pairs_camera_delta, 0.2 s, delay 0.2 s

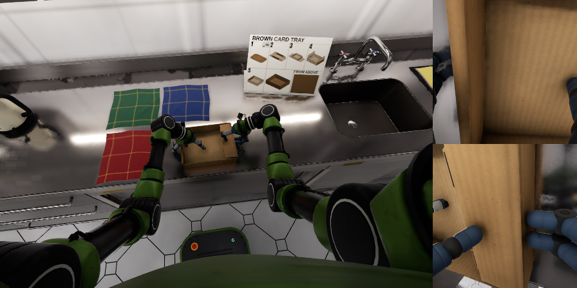R 68 -13 952, -40 49 78, 91 9 41, 40, tips 0 -29 130, 12 28 130, -12 28 131. L -137 26 966, 0 48 88, 99 -12 6, 126, tips 0 75 145, 12 -74 147, -12 -74 146. Base. Camera 873, 0 -48 -88

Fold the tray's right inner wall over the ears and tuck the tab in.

R: position x=+1 y=+7 z=+15 rotation rx=+0.5 ry=+2.5 rz=-1.4 grip=+1 thumb thumb_x=+0 thumb_y=+0 thumb_z=+0 index index_x=+0 index_y=+0 index_z=+0 middle middle_x=+0 middle_y=+0 middle_z=+0 | L: position x=-1 y=+4 z=+6 rotation rx=-0.5 ry=-1.8 rz=+0.7 grip=-9 thumb thumb_x=+0 thumb_y=-6 thumb_z=+3 index index_x=+0 index_y=+1 index_z=+0 middle middle_x=+0 middle_y=+0 middle_z=+0
